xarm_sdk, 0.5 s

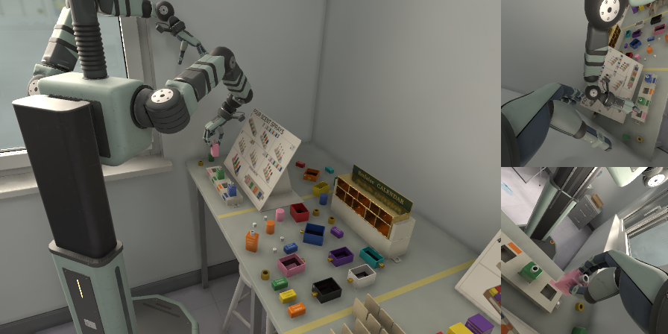R 478 -146 156, -1 0 -100, -68 74 1, 21, tips 13 21 104, 20 55 105, 5 55 105, -8 36 47. L 492 -57 474, -1 0 -100, -30 95 0, 81, tips 13 10 103, 18 -89 104, 3 -89 105, -11 -90 102. Base. Camera -671 -727 708, 84 30 -46, 35 -94 2
right.set_servo_cartesian([478.1, -145.7, 155.8, 179.6, -0.6, -137.5])
right.set_gripper_position(225)
right.move_thumb(12.9, 21.3, 104.5)
right.move_index(19.7, 55.2, 105.4)
right.move_middle(5.0, 55.3, 104.9)
right.move_ring(-8.5, 35.9, 47.1)
left.set_servo_cartesian([492.0, -56.8, 474.2, 180.0, -0.6, -162.6])
left.set_gripper_position(850)
left.move_thumb(12.6, 10.3, 103.3)
left.move_index(17.7, -89.0, 104.3)
left.move_middle(3.4, -89.5, 105.3)
left.move_ring(-10.6, -90.1, 102.1)
base.move(0.0, 0.0, 0.0)

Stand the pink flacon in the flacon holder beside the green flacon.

right.set_servo_cartesian([484.7, -141.0, 96.0, 180.1, -0.3, -136.6])
right.set_gripper_position(64)
right.move_thumb(14.3, 42.3, 97.3)
right.move_index(18.6, 44.2, 101.7)
right.move_middle(5.1, 46.5, 101.3)
right.move_ring(-8.4, 35.2, 47.3)
left.set_servo_cartesian([491.2, -57.6, 474.5, 179.9, -0.6, -162.6])
base.move(0.1, 0.1, 0.0)
